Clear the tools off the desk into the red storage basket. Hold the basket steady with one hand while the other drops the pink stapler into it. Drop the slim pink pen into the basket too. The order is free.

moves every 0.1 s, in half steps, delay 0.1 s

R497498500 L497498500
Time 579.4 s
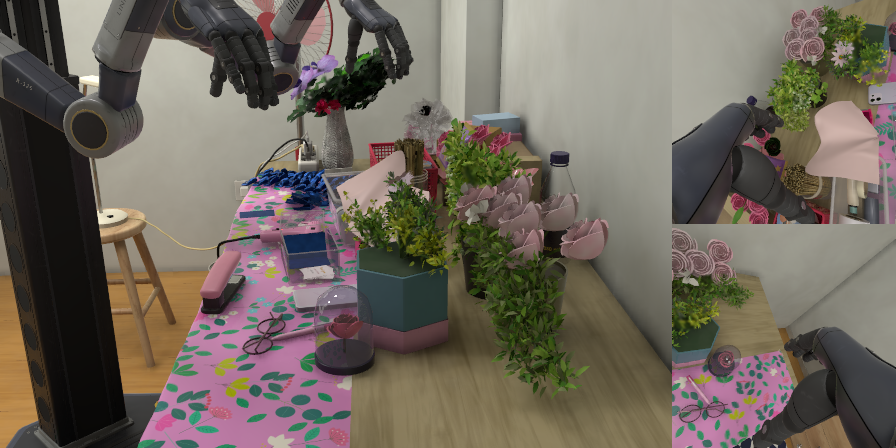C519 R467542506500600500569500427096t515488623i521606624m504606625r487607622l472604602e409556537 L514552617500600500431500573096t515512623i521394624m504394625r487393622l472396602e462557674

Lm500502500
Li498500500m500519499r500511501l500502501
Li496500500m500544485r500542494l502524507
Li495500500m501554462r502563467l506554496
Lm502539457r503549448l507560468
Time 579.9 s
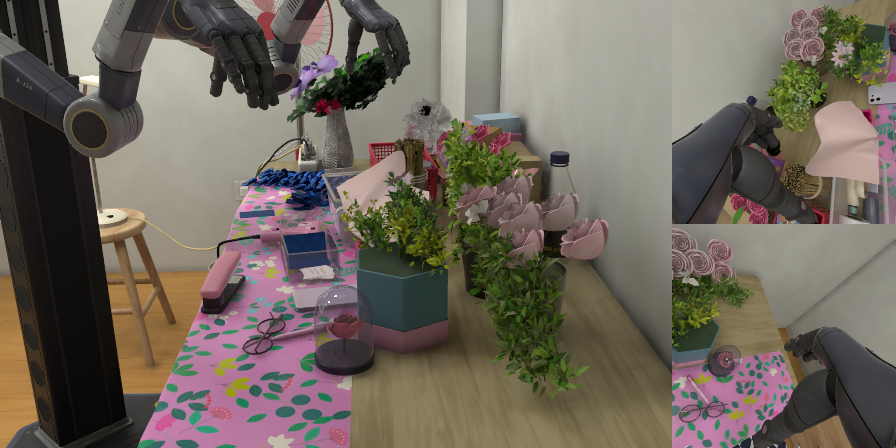C519 R467542506500600500569500427096t515488623i521606624m504606625r487607622l472604602e410556537 L514552616500600500431500573085t515512623i518395624m504430616r487425619l473413608e463557674

Li498500500m502516471r502521458l505536455
Lm501504488l501510466
Lm500501494
Lt500499500i500501500m500500495r500499495l500499495
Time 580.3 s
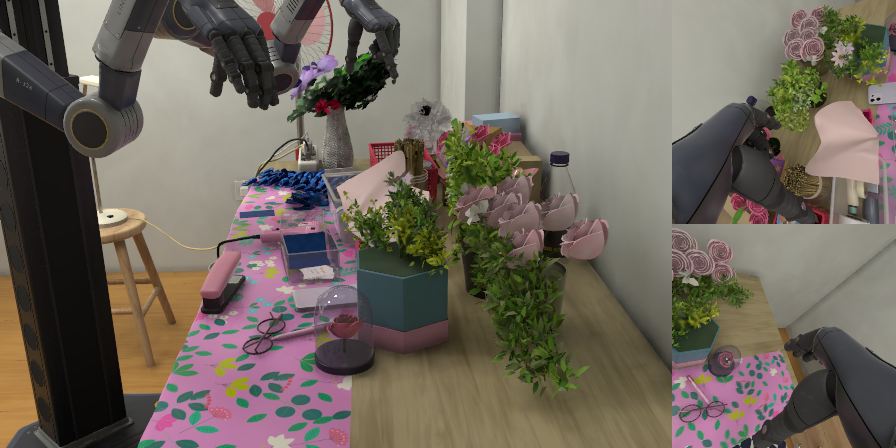C519 R467542506500600500569500427096t515488623i521606624m504606625r487607622l472604602e410556537 L514552616500600500431500573072t515512623i515395624m506457577r490461570l478462563e463557674

R494500499497496497500 L485506484500502497500t500491501i500509501m500500497l501499497
R489500496493488495500 L465518464502506493500t500486501i500512501
R487498493491482495500 L451528442505508491500t500486499i500515495
R485498491488478492500 L442534428507510489500t500488493i500514489
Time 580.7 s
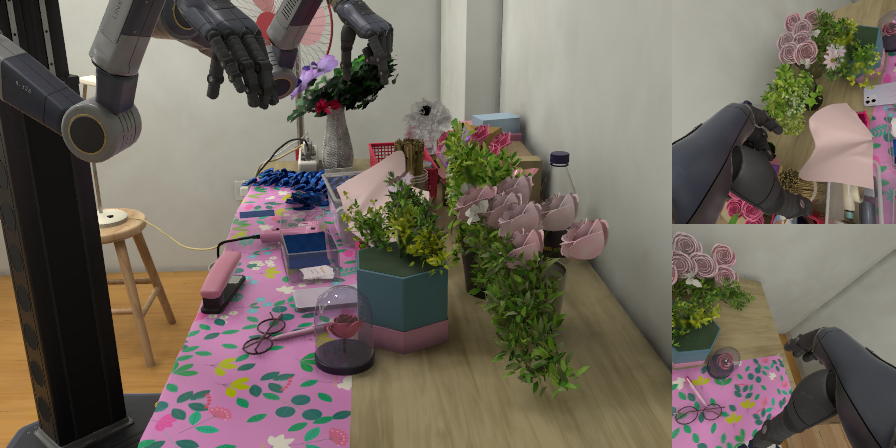C519 R465542506503600496574495433096t515488623i521606624m504606625r487607622l472604602e408559536 L508556609504600502434501575050t515498624i515409624m506456574r490460566l479461560e462561672

R485500491488476492500 L438538424507512489500t500487485i500513483e501526479
R485500491487478493500 L437538425507512489500t501490485i501511488e505520478
R485498491487478493500 L437538425508510491500t501489489i501510494e514516473
R485498491488478492500 L438540424510510490500t500493497i500500501
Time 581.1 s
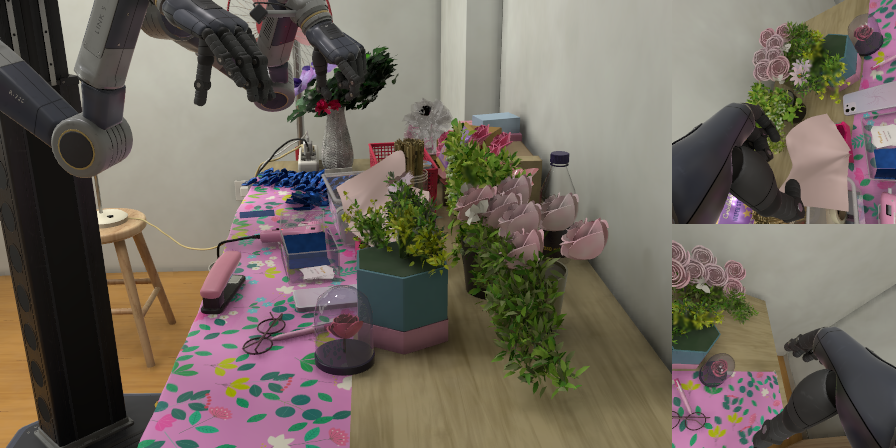C519 R463542503510599487584484448096t515488623i521606624m504606625r487607622l472604602e404564534 L496564593512599507440501580027t516483608i516426608m506456574r490460566l479461560e463566667

R485500491489478493500 L438542424510510490500t500497498i500501499m500500499r500500499l500500499
R485502491489478493500 L437542425511510491500t500498499i500505499m500500499r500501500l500500499
R485500491488478492500 L441544424512508490500t501498499i501506499m501500500r500500501l500501500
R485498491488478492500 L447548422512508490500t500497500m500500501r500500501l500500501e549496424
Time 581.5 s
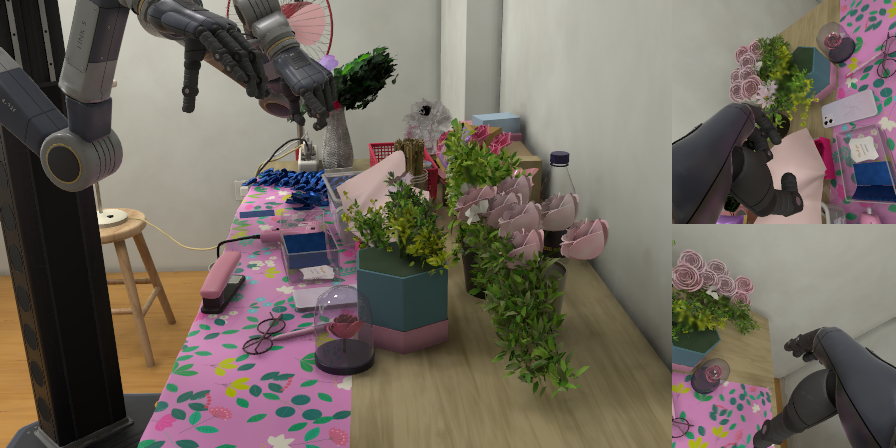C519 R461542502517597481590477463096t515488623i521606624m504606625r487607622l472604602e401567532 L484573579519597514446499584021t516479606i517429607m506456574r490460566l479461559e469567658

R485500491489480493500 L454552421512508490500t500498500e544496418
R488500494491484495500 L461554421511506488500t499500500i500501500e536500411
R490500498495490497500 L469558420511506488500t500498499i500504499m500500498r500500498l500500498
L477560421511506488500t501500500i500501500m500500499r500500499l500500499
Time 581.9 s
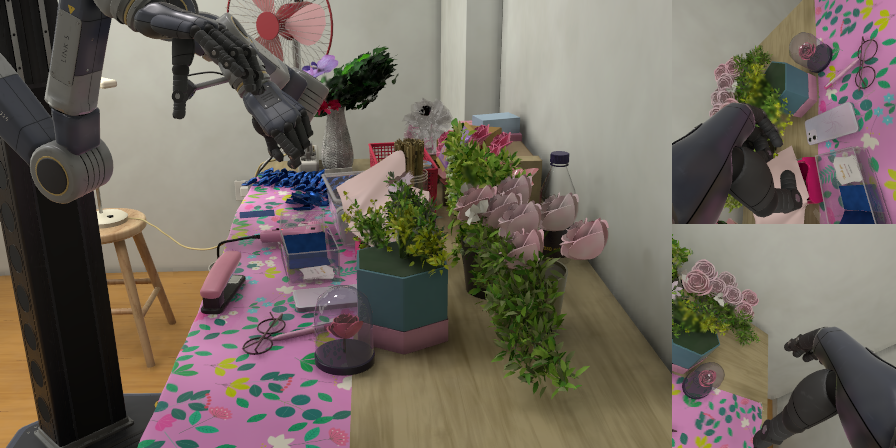C519 R459542500524594476593471477096t515488623i521606624m504606625r487607622l472604602e397571531 L476585562528594522450495586018t516477606i517432607m506456575r490460566l479461560e478567640

R497498500 L484562420508508488500t501497500i500502500m500500499r500500499
L494564420507508489500t501499501i500498501m500500501r500500501
L504564422506506488500
L511566424503506487500e496500444
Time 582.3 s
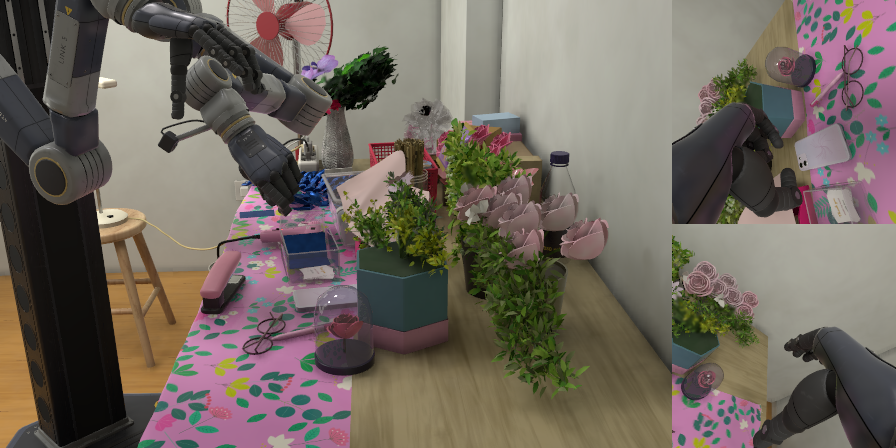C519 R459542500525594476593470478096t515488623i521606624m504606625r487607622l472604602e397571530 L474600542538588527454493588015t517475607i517432608m506457574r490460566l478461559e479568619

L516566425501508489500e495498453
L521566427498510488500e490500456
L519564428497510490500e487504459
L519562431494510489500e486504457
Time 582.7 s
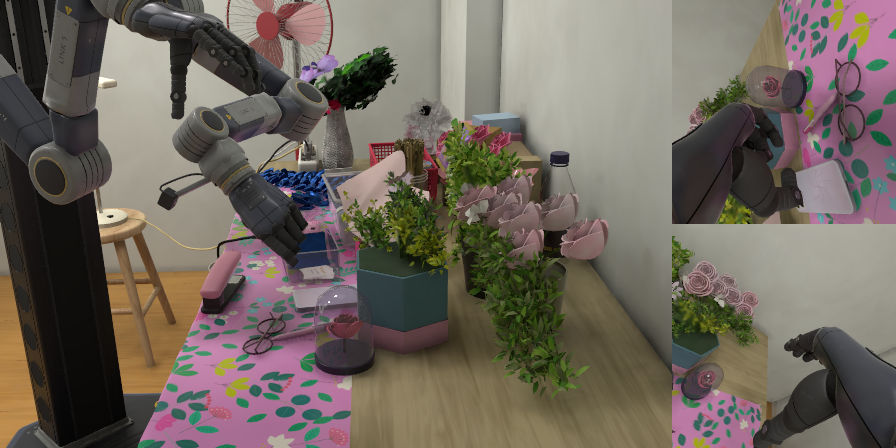C519 R459542500525594476593470478096t515488623i521606624m504606625r487607622l472604602e397571531 L478613528546585526458495591016t517475607i517432608m506457574r490460566l478461559e478568610

L518554439495510491500
L517544451497508493500
L510528468
L506510488499502498500
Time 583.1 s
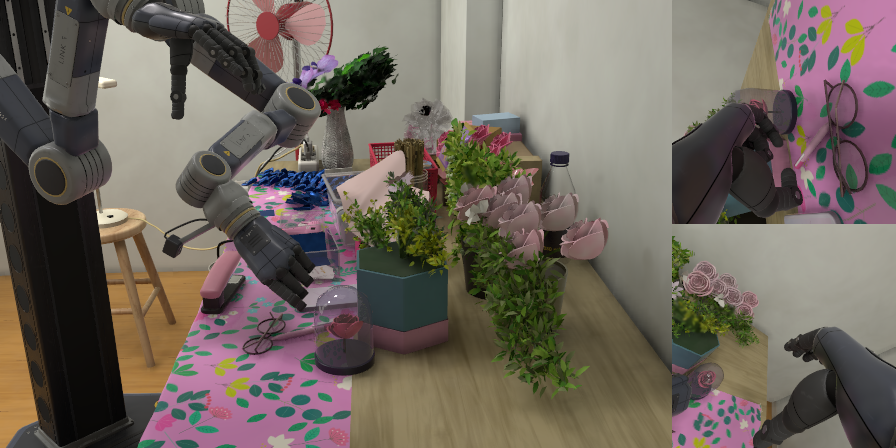C519 R459542500525594476593470478096t515488623i521606624m504606625r487607622l472604602e397571531 L481624515553582521464499593016t517475607i517432608m506457574r490460566l478461559e475569601

hold
hold
hold
hold
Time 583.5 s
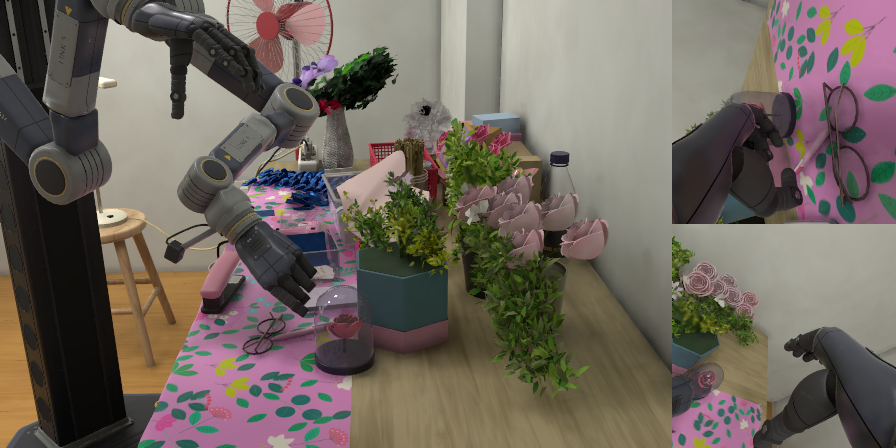C519 R459542500525594476593470478096t515488623i521606624m504606625r487607622l472604602e397571531 L482625514554582521464500593016t517475607i517432608m506457574r490460566l478461559e474569600

hold
R496498501
L497498503
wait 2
L500502500
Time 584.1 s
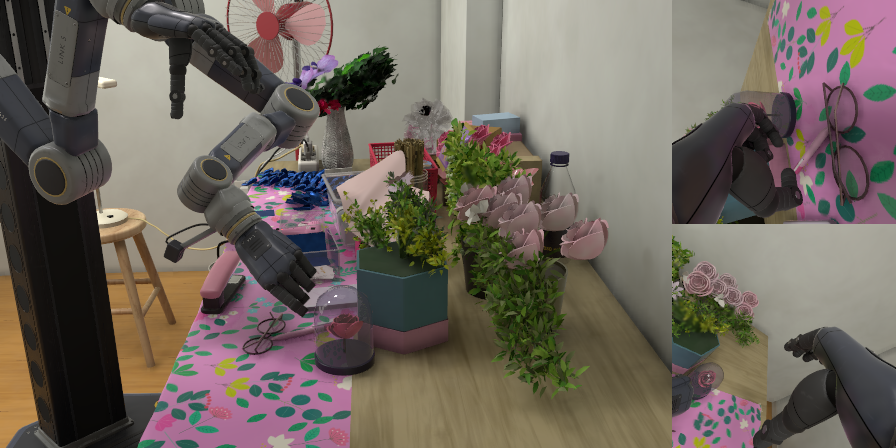C519 R459542500525594476593470478096t515488623i521606624m504606625r487607622l472604602e397571530 L481625514554582521464500593016t517475607i517432608m506457574r490460566l478461559e474569601

L502512499
L504524499
L504530499
L504530499
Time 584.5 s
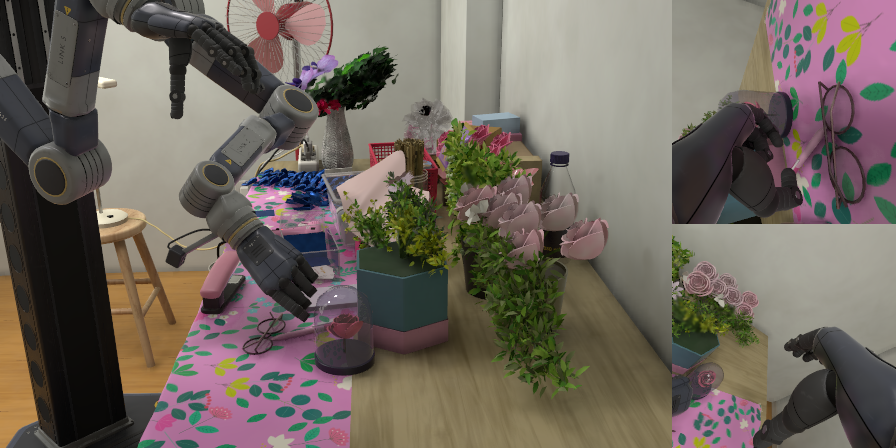C519 R459542500525594476593470478096t515488623i521606624m504606625r487607622l472604602e397571530 L482628514554582521464500593016t517475607i517432608m506457574r490460566l478461559e474570600

L503526500500502500500
L503522500
L503518500
L500512500
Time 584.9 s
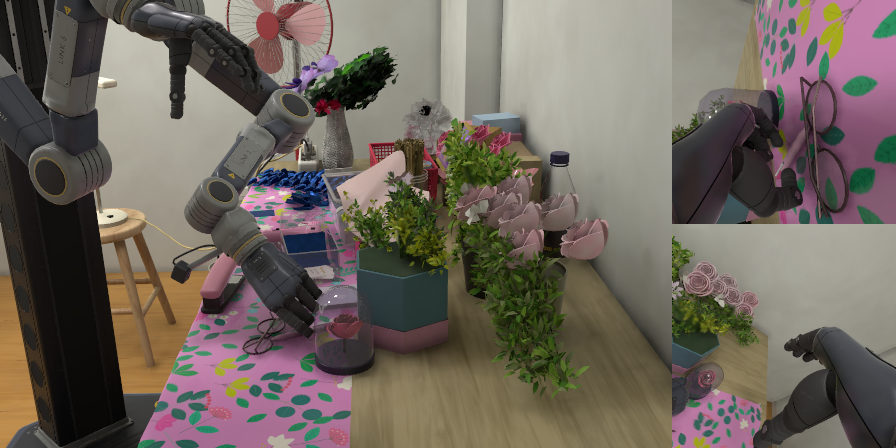C519 R459542500525594476593470478096t515488623i521606624m504606625r487607622l472604602e397571530 L483634514554582521465499594016t517475607i517432608m506457574r490460566l478461559e472571600

L500506500
hold
hold
R498500501
Le489514506
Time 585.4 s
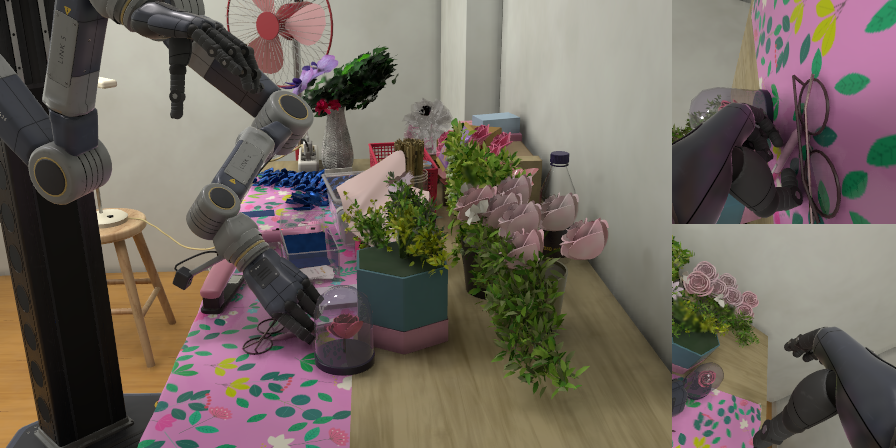C519 R459542500525594476593470478096t515488623i521606624m504606625r487607622l472604602e397571530 L484636514554582520465500594016t517475607i517432608m506457574r490460566l478461559e471572600

Le473532517
Le461542519
Le457540517
Le457538514
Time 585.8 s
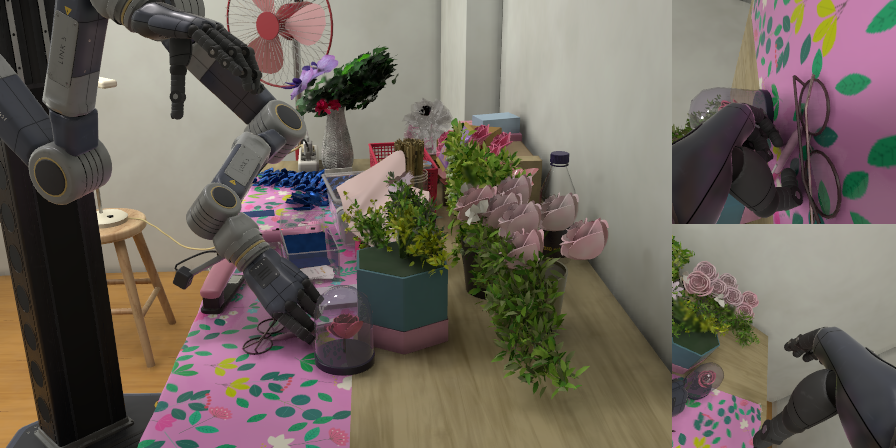C519 R459542500525594477593470478096t515488623i521606624m504606625r487607622l472604602e397571531 L484636514553582520465500594016t517475607i517432608m506457574r490460566l478461559e466578603

Le455534511
Le455530508
Le457526507
Le457524504
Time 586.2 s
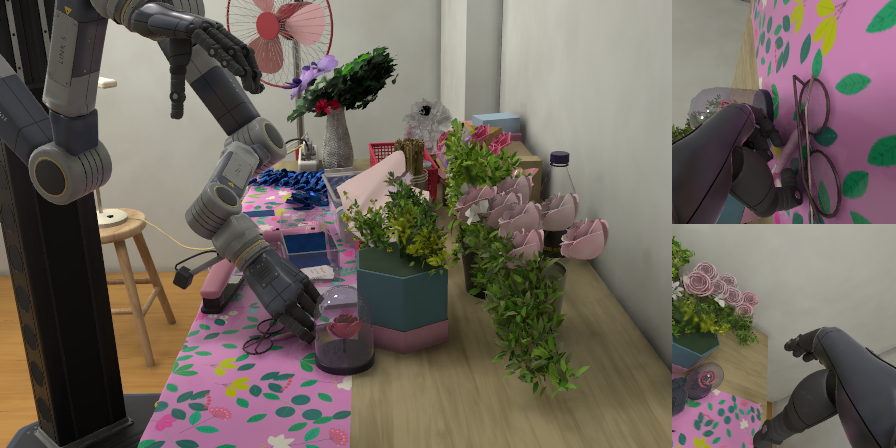C519 R459542500525594477593470478096t515488623i521606624m504606625r487607622l472604602e397571531 L484636514553582521465499594016t517475607i517432608m506457574r490460566l478461559e457585606

Le457520501
Le459518500
Le460516499
Le463512499
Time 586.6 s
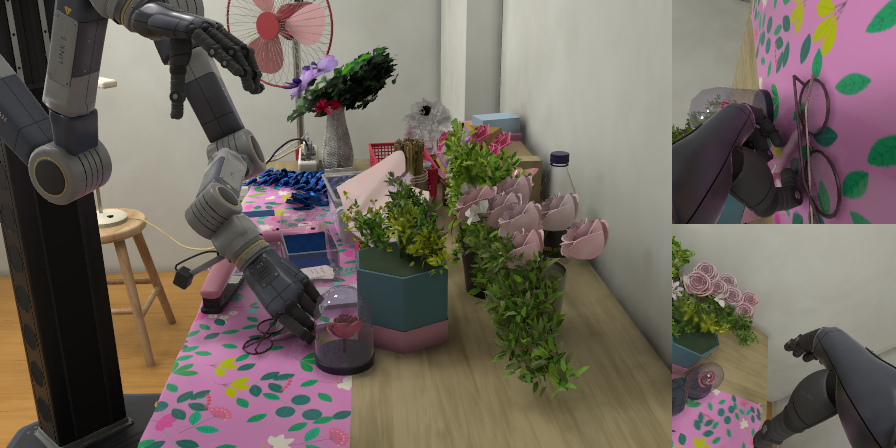C519 R459542500525594476593470478096t515488623i521606624m504606625r487607622l472604602e397571531 L484636514553582521465499594016t517475607i517432608m506457574r490460566l478461559e447590606

Le466510496
Lt500495500i500505500e469508497
L498500501
Li500505500
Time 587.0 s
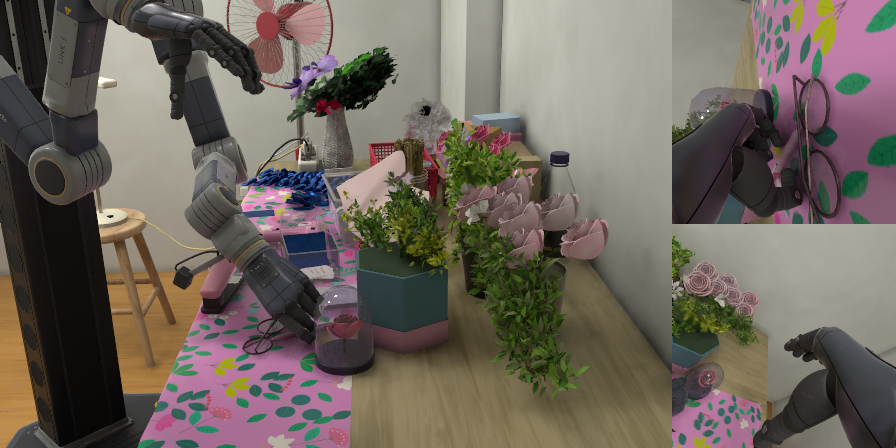C519 R459542500525594477593470478096t515488623i521606624m504606625r487607622l472604602e397571531 L484636514554582521465499594014t517474607i517433608m506457574r490460566l478461559e440593606

L498502501t500498500i501505500
Li501505500
Lt500498500i500505500
Lt500497500i500505500
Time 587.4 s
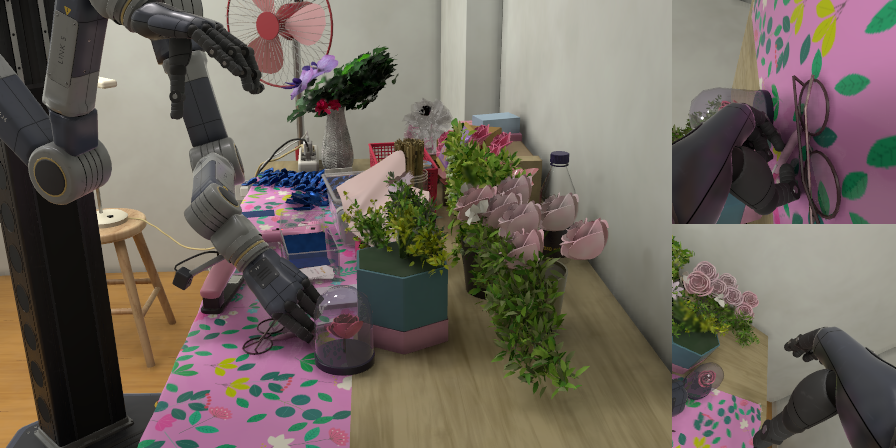C519 R459542500525594476593470478096t515488623i521606624m504606625r487607622l472604602e397571531 L484636514554582520465500594007t517469607i518439608m506457574r490460566l478461559e439593606

L500502503t500496500i500505500
L500502503500500500500i500505500
Lt500497499i500505500
L500500503t500501500i500501500
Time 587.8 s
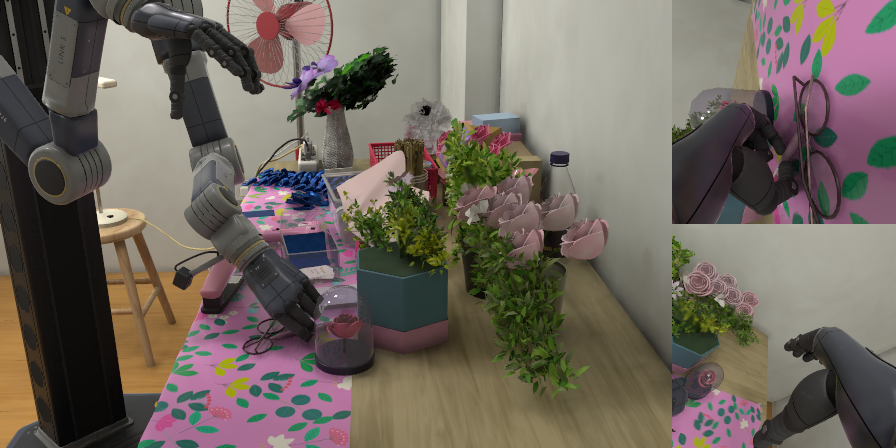C519 R459542500525594477593470478096t515488623i521606624m504606625r487607622l472604602e397571531 L484636514554582520465500594001t517466607i519444608m506457574r490460566l478461559e439593606

L500488503t501499498i501502498m500500499r500500499
L500474503t501496497i501504497m500500497r500500497l501499498
L498458501
L497448503t500498499i500502499m500500497r500500497l501499497
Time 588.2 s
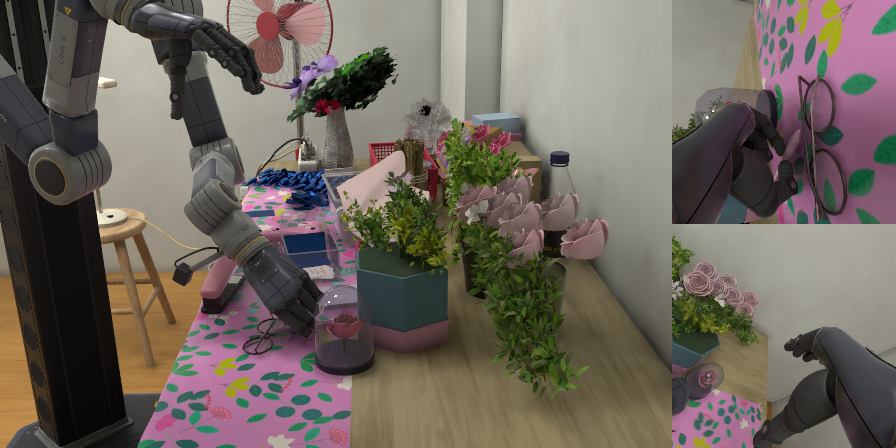C519 R459542500525594477593470478096t515488623i521606624m504606625r487607622l472604602e397571531 L484633514554582520465500594000t518466606i519445607m506457573r490460565l479461559e439593606

L492438509500496500500t500499499i500501499m500500497r500500497
L487432518498492501500m500500497r500500497l500500498
L478426530498490501500i500502499m500500497r500499498l500500498
L471422544497488503500t500498499m500500497r500499498
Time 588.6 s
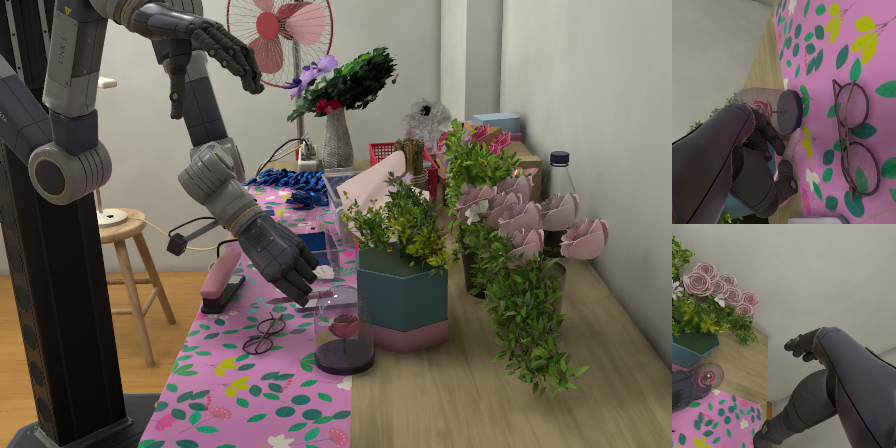C519 R459542500525594477593470478096t515488623i521606624m504606625r487607622l472604602e397571531 L482619517552582521462501592000t518465606i519444607m506456568r490460561l479460555e439593606

L469418554497486505500i500503499r500499498l500499498
L471416560496484508500t500497498i501504498m500499498r500499498l500499498
L476416566495484509500m500499498r500499498l500499498
L484422575495484509500t500496498i501505497m500499498r500499498
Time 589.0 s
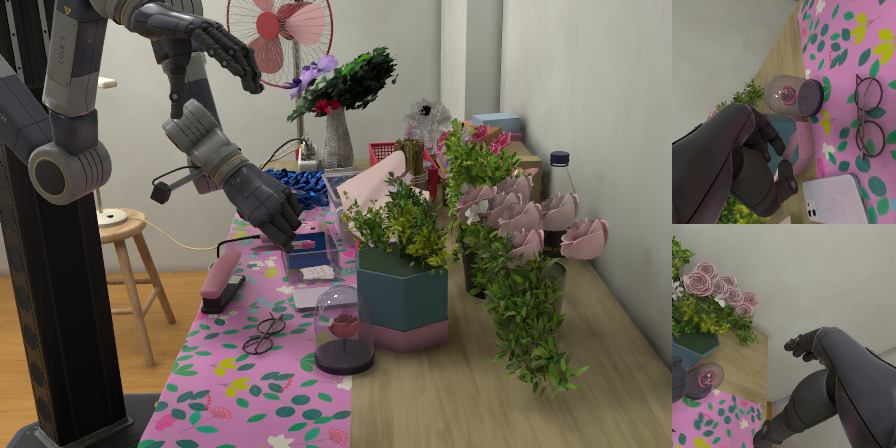C519 R459542500525594477593470478096t515488623i521606624m504606625r487607622l472604602e397571531 L476603527547585523453502589000t518465606i519445607m506456566r490459559l478459553e437594608

L495434586495482509500m500499498
L506446593495482507500t501494498i501506497r499499498l500500499
L516460600495482504500
L526472602496480501500
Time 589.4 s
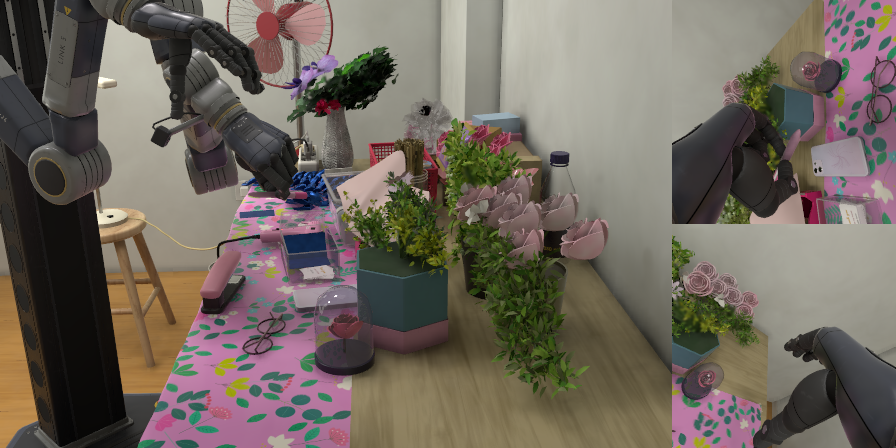C519 R459542500525594477593470478096t515488623i521606624m504606625r487607622l472604602e397571531 L475589545539589524443503582001t517465606i519445607m506455563r490458557l478458551e435595611

L535484603497480500500
L541492601497480497500
L542496600499480496500
L541496601501480494500
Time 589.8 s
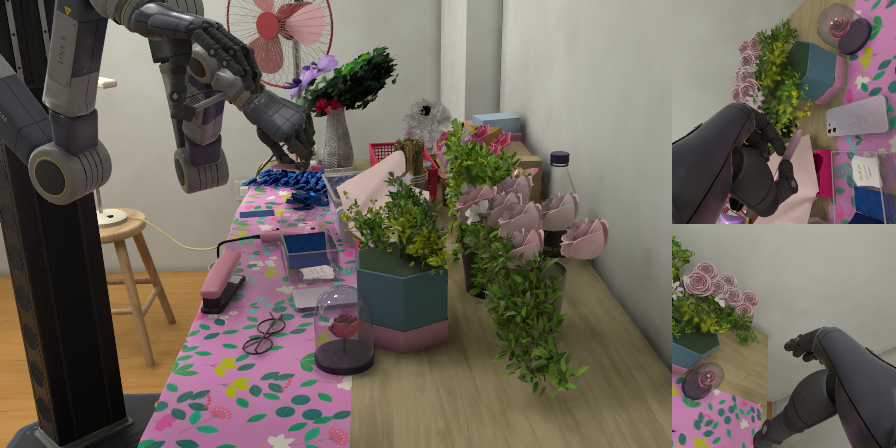C519 R459542500525594477593470478096t515488623i521606624m504606625r487607622l472604602e397571530 L482585567535590526432506573000t518465606i519445607m506455563r490457556l478458551e428597620

L541496601502480493500t500495497
L539496599504480492500t500494497i501507497
L539494599504480492500
L539494599504478492500
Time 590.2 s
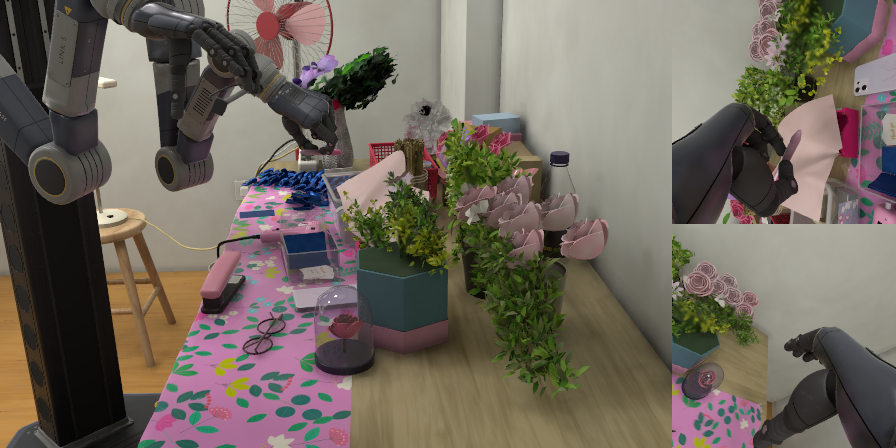C519 R459542500525594477593470478096t515488623i521606624m504606625r487607622l472604602e397571530 L492584589535588532422509562001t518465606i519445608m506455563r490457556l478458551e418597626

L539494599504476492500
L539494599504476492500
L538494601503476495500
L538494601503476497500
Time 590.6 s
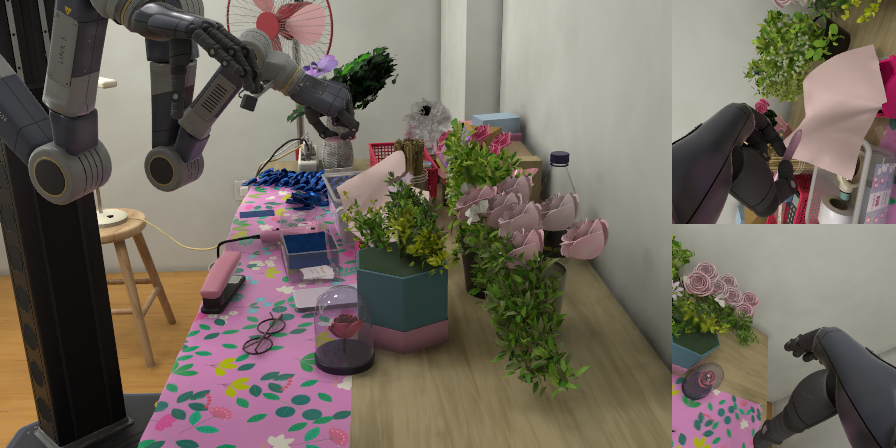C519 R459542500525594477593470478096t515488623i521606624m504606625r487607622l472604602e397571530 L501583611534586539413512548000t517465606i519445608m506455563r490457556l478458551e414597625

L539494599503476497500
L538494601502474499500
L538494601498474501500
L538496601498474504500
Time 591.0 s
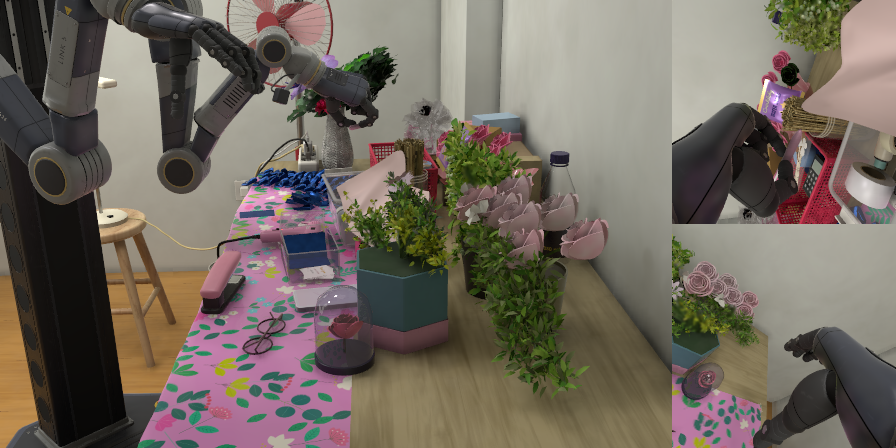C519 R459542500525594476593470478096t515488623i521606624m504606625r487607622l472604602e397571530 L510582633526585546406512531000t517465606i519445608m506455563r490457556l478458551e421597622

L541500601497472505500
L542506600492472506500
L542510600491470508500e573482518
L544512598491470508500
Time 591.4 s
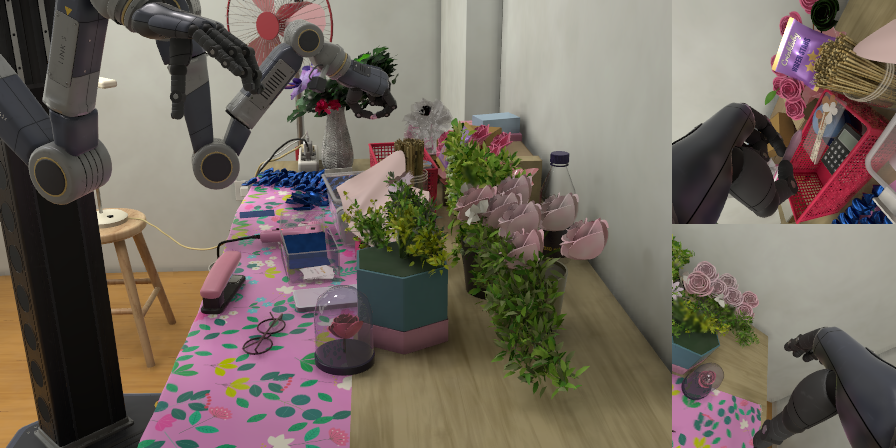C519 R459542500525594476593470478096t515488623i521606624m504606625r487607622l472604602e397571531 L520583658511588546401508508000t517465606i519445608m506455563r490457556l478458551e442594623

L544516596488470507500
L543518588488472507500
L536516576491476505500
L527510555494482502500
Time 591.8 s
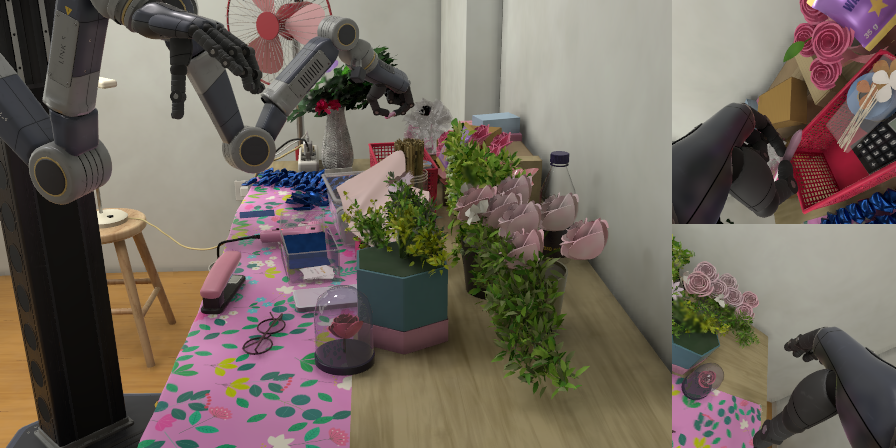C519 R459542500525594476593470478096t515488623i521606624m504606625r487607622l472604602e397571531 L528587676497592539401502488000t517465606i519445608m506455563r490457556l478458551e454589627

L513504528
L503500507502498499500
Lt500495498i501506497
Lt500497499i501504498
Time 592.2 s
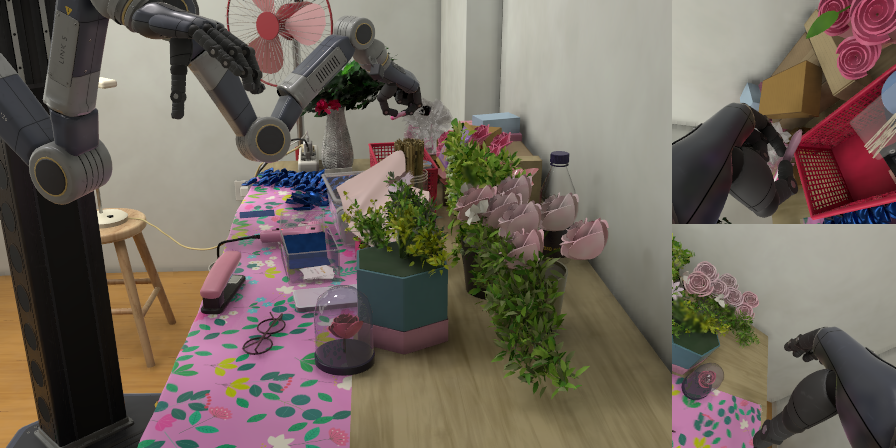C519 R459542500525594476593470478096t515488623i521606624m504606625r487607622l472604602e397571530 L532588684492593536402500480000t517465606i519445608m506455563r490457556l478458551e459586629

Lt500498499i501503498m500501502r500500502l501500501
Ll501501502
L496516501m500501503r500501502l501501502
L494546499r500501502
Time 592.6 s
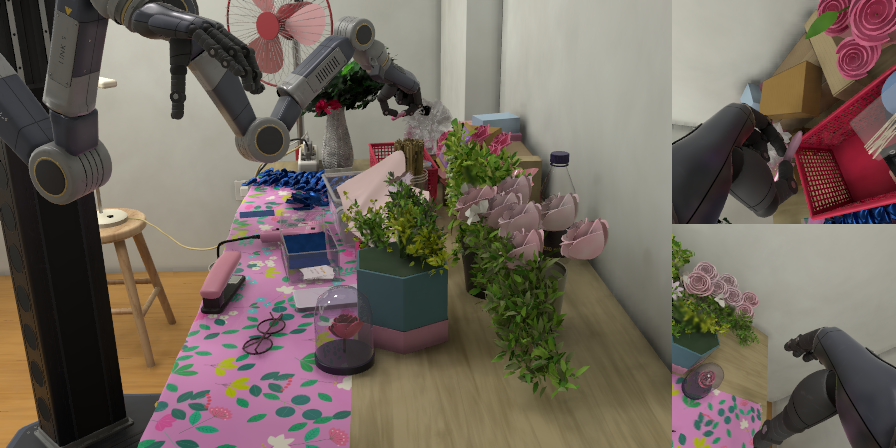C519 R459542500525594476593470478096t515488623i521606624m504606625r487607622l472604602e397571530 L532589683493593537402500480000t517466607i519446608m506455564r490458557l478459552e459586629

L494564499500498500500
L493566501
L493562501
L494554502
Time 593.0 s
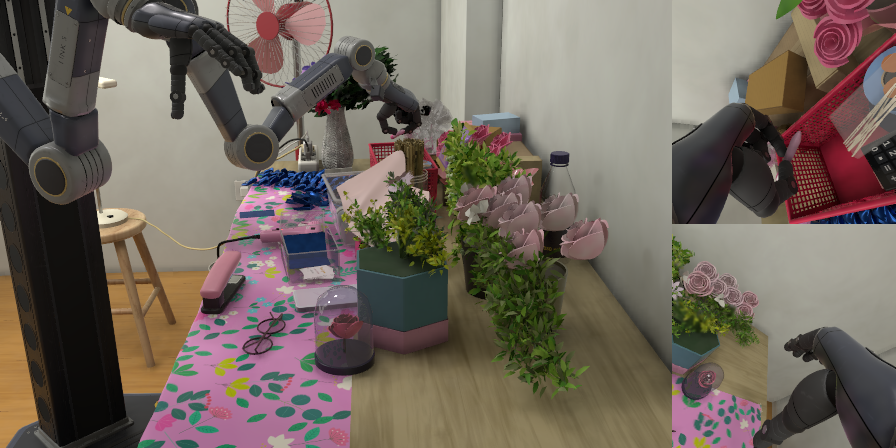C519 R459542500525594476593470478096t515488623i521606624m504606625r487607622l472604602e397571530 L531601683492593537402500479000t517466607i519446608m506456566r490459559l479459553e452590628

L496548501
L496540501500498500500
L494528499
hold
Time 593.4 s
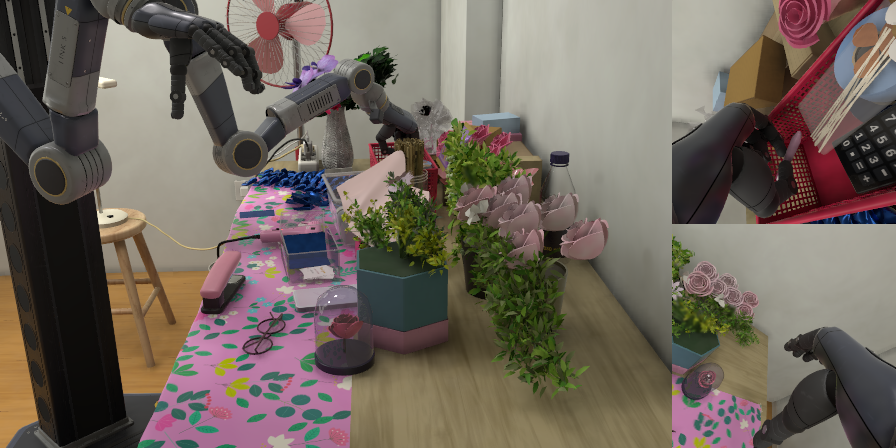C519 R459542500525594476593470478096t515488623i521606624m504606625r487607622l472604602e397571530 L531612684492593537402500479000t517466607i519446608m506456566r490459559l479459553e447592626

hold
hold
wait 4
Li500502499l500500501
Lt500499500i500501500l500500501
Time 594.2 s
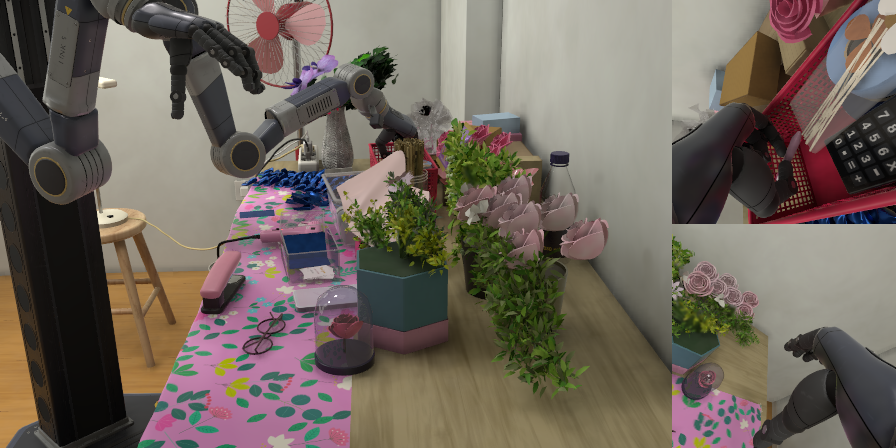C519 R459542500525594476593470478096t515488623i521606624m504606625r487607622l472604602e397571530 L530613684492593537402500479000t517466607i519446608m506456566r490459559l479459553e446592626

L497496500t500501500i500499500l500500499
Lt500503500i500497500l500500499
Lt500506500i499492500m500500502r500500501l501500501
Lt500508501i499489500m500501505r500501503l500500502
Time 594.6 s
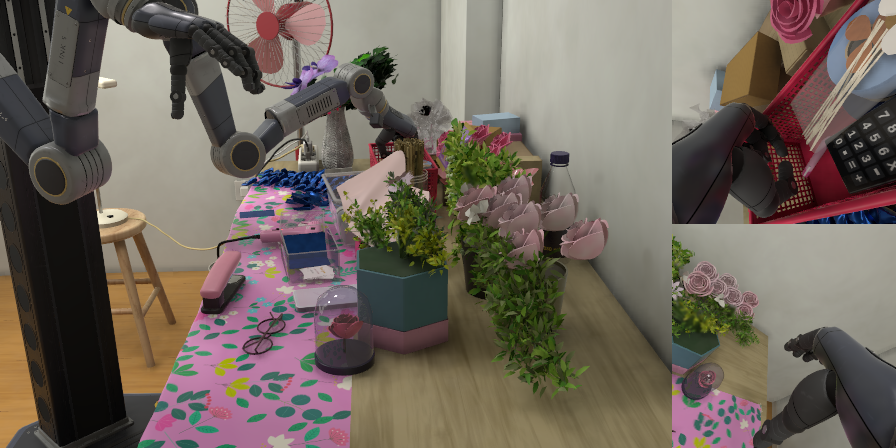C519 R459542500525594476593470478096t515488623i521606624m504606625r487607622l472604602e397571530 L530613684492593537402500479001t517467607i519445608m506456566r490459559l478460553e446592626

Lt500504500i499491500m500500505r500501505
Li499495500m500500505r500501505l500500502
Lr500500502
Lr500500502l500500502
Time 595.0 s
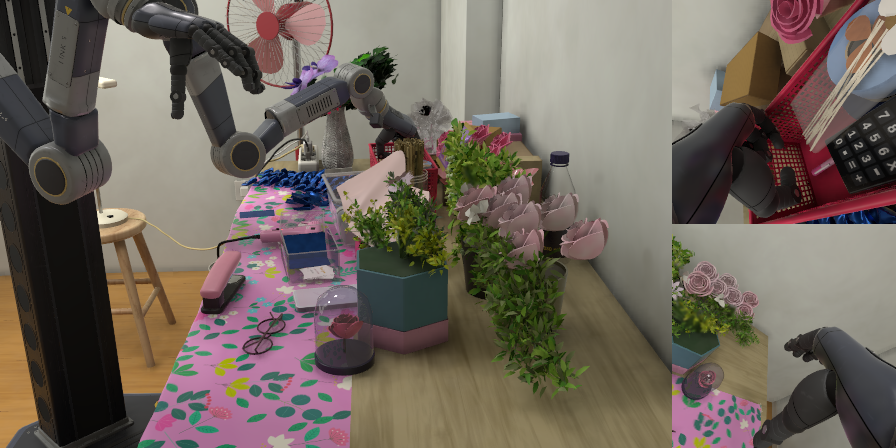C519 R459542500525594476593470478096t515488623i521606624m504606625r487607622l472604602e397571530 L530613684492593537402500479013t517473607i518434608m506456572r490460564l478460555e446592626

Lm500500501
Ll500500502
L497490500
L497462500
L497430500l501501501
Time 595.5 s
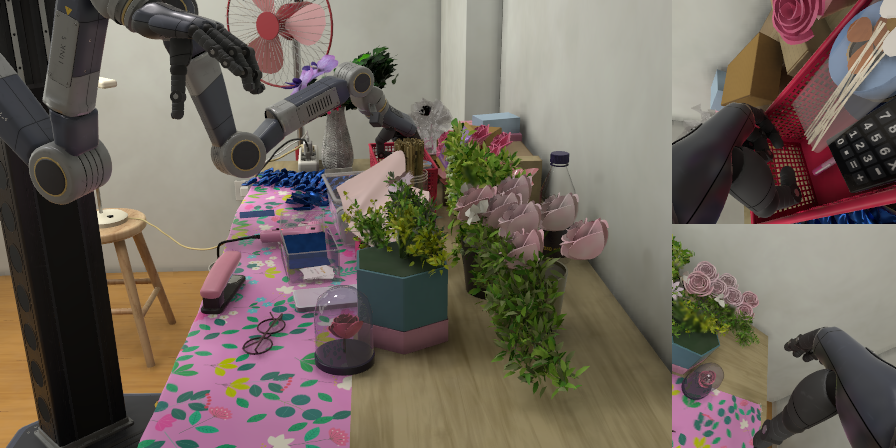C519 R459542500525594476593470478096t515488623i521606624m504606625r487607622l472604602e397571530 L530610683492593537402500479013t517473607i517433608m506456574r490460566l478460558e447592626

L495406497499500498500
L487402487497500500500
L471416464493504498500
L457438437490506498500
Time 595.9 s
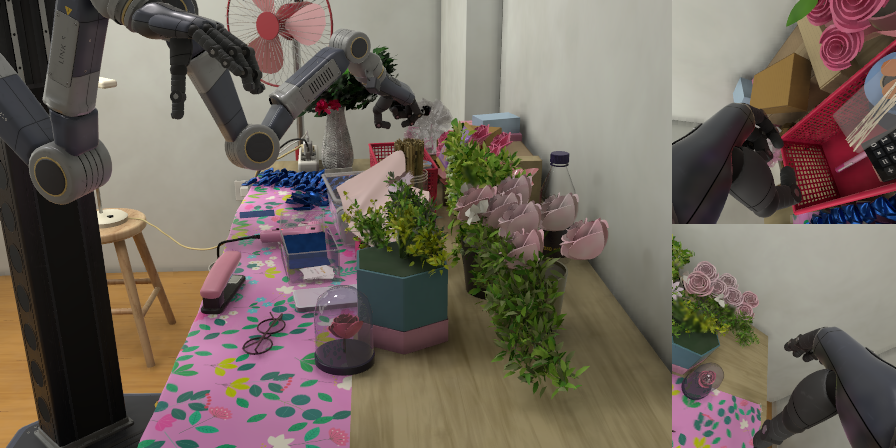C519 R459542500525594476593470478096t515488623i521606624m504606625r487607622l472604602e397571530 L529593681493593535402500479013t517473607i517433608m506456574r490460566l479461559e453589628

L452458418491506495500
L453470410494506492500
L455476406494506492500
L455478406492506493500
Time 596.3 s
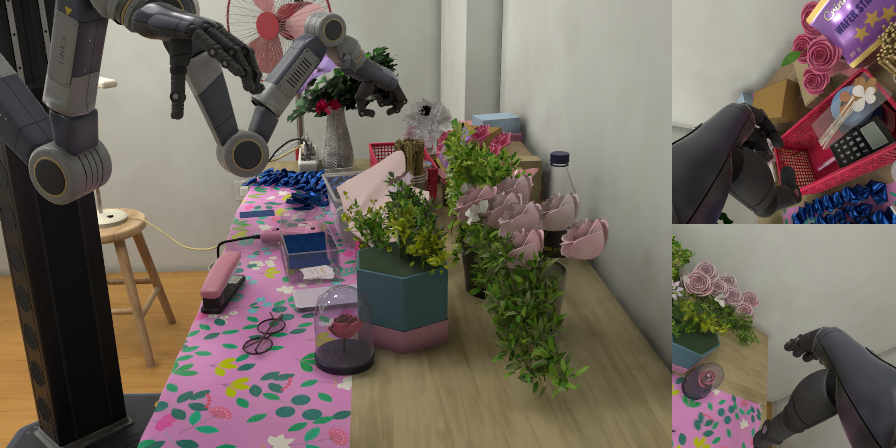C519 R459542500525594476593470478096t515488623i521606624m504606625r487607622l472604602e397571530 L519584663499595531401505484013t517473607i517433608m506456574r490460566l479461559e449591624

L452480405491506492500
L452482405489506493500
L452482405488506494500
L450486407486506496500
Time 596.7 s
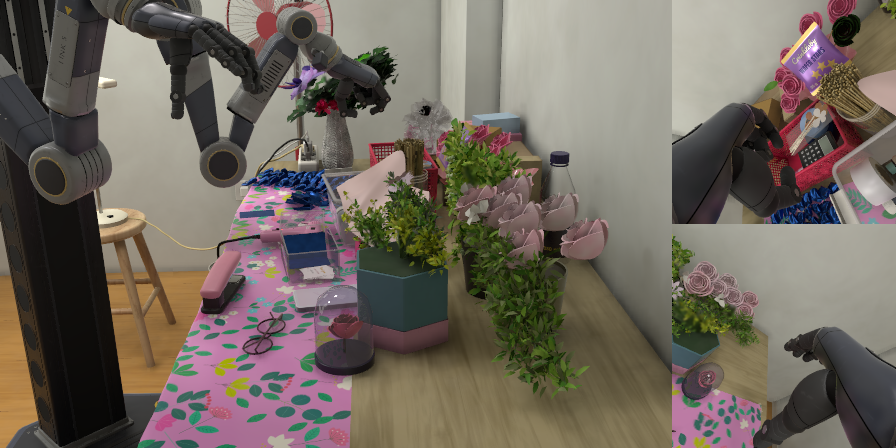C519 R459542500525594476593470478096t515488623i521606624m504606625r487607622l472604602e397571531 L509580643506597524401509488013t517473607i517433608m506456574r490460566l479461559e439594620

L449490408486506499500
L447494409483506501500
L447498409480506501500
L447502409479506499500
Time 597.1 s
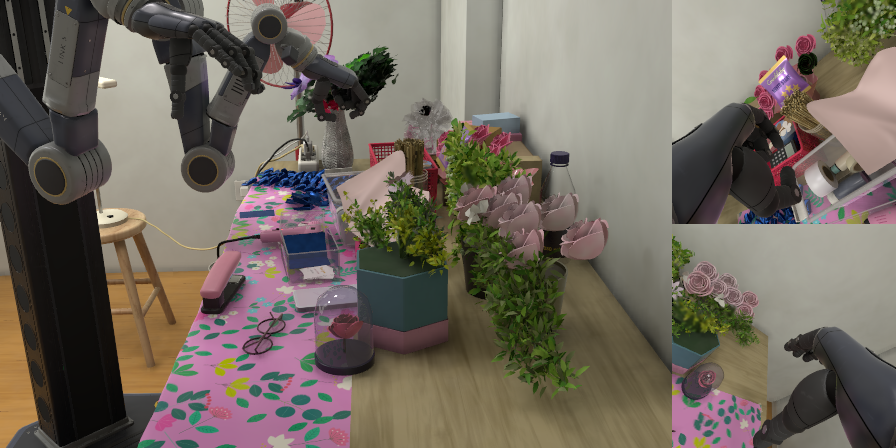C519 R459542500525594476593470478096t515488623i521606624m504606625r487607622l472604602e397571531 L497578620509599511401510491013t517473607i517433608m506456574r490460566l479461559e431596619

L447506409478506502500
L445510410477508503500
L445514410475508505500
L447518412475508505500
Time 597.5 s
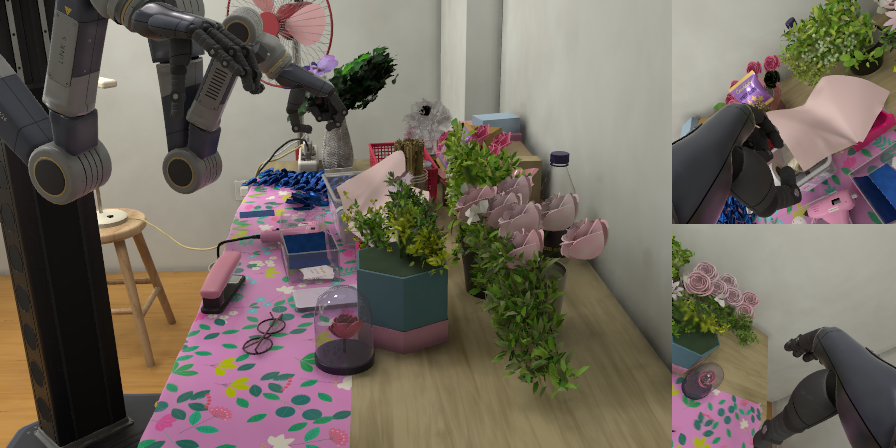C519 R459542500525594476593470478096t515488623i521606624m504606625r487607622l472604602e397571531 L487579602508600497400508495013t517473607i517433608m506456574r490460566l479461559e424597621

L446520415475508505500
L445524416474510506500
L445530419474510506500
L444536422474510506500
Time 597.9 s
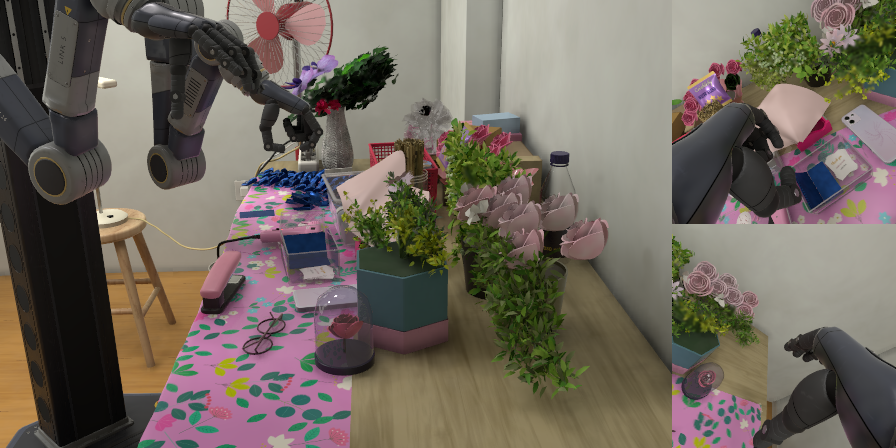C519 R459542500525594476593470478096t515488623i521606624m504606625r487607622l472604602e397571531 L476584583504598478400504500013t517473607i517433608m506456574r490460566l479461559e415597628

L445544426472510507500
L445550429472512507500
L443558436474512506500e435468566
L442564447474512503500
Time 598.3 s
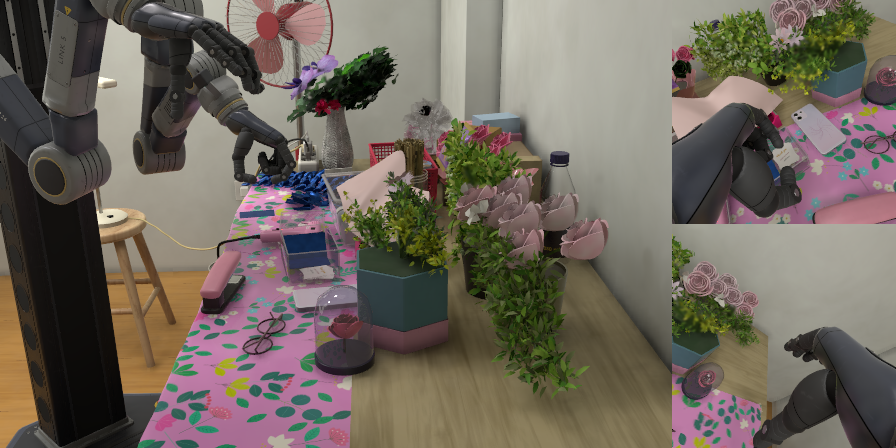C519 R459542500525594476593470478096t515488623i521606624m504606625r487607622l472604602e397571531 L463594566496592460400499508013t517473607i517433608m506456574r490460566l479461559e404593641

L440570461474510503500
L442570473478510502500
L450558476482508499500
L464542478486506499500
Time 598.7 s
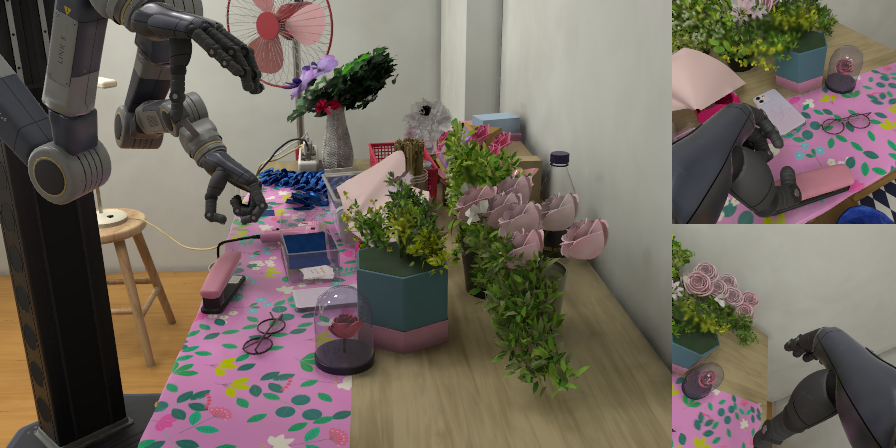C519 R459542500525594476593470478096t515488623i521606624m504606625r487607622l472604602e397571530 L449610556490583445401499516013t517473607i517433608m506456574r490460566l479461559e389581657

L482522487
hold
L498500501
hold
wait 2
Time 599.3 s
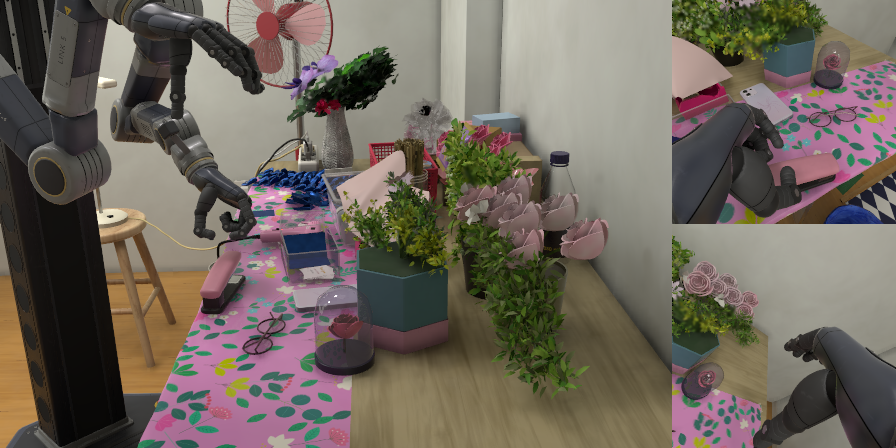C519 R459542500525594476593470478096t515488623i521606624m504606625r487607622l472604602e397571530 L447613555490581442402500518013t517473607i517433608m506456574r490460566l479461559e388580658

L500500500
L501502502
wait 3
Lt500501501i500499503m500500501
Lt501507510i499490512m499499514r500500503l500501501
